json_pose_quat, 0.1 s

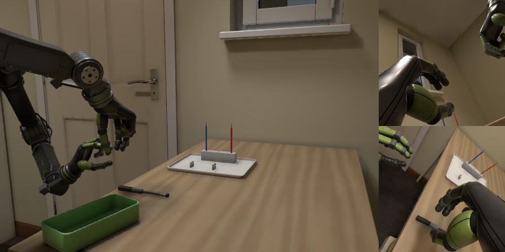R 524 66 125, -1 0 -100, 17 98 0, 30, tips 15 24 124, 24 69 125, 6 70 125, -10 40 66, -21 39 60. L 416 221 58, 100 8 1, 1 -2 -100, 30, tips 15 -24 124, 24 -69 126, 7 -70 126, -10 -40 66, -21 -39 60. Base. Camera 929 -666 317, -27 95 -17, 96 27 -2
{"right": {"position": [0.524, 0.066, 0.125], "rotation": [0.005, -0.087, -0.996, -0.001], "gripper": 0.030, "thumb": [0.015, 0.024, 0.124], "index": [0.024, 0.069, 0.125], "middle": [0.006, 0.070, 0.125], "ring": [-0.010, 0.040, 0.066], "little": [-0.021, 0.039, 0.060]}, "left": {"position": [0.416, 0.221, 0.058], "rotation": [0.518, -0.522, 0.472, -0.486], "gripper": 0.030, "thumb": [0.015, -0.024, 0.124], "index": [0.024, -0.069, 0.126], "middle": [0.007, -0.070, 0.126], "ring": [-0.010, -0.040, 0.066], "little": [-0.021, -0.039, 0.060]}, "base": [0.000, 0.000, 0.000]}

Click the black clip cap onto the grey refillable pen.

{"done": true}
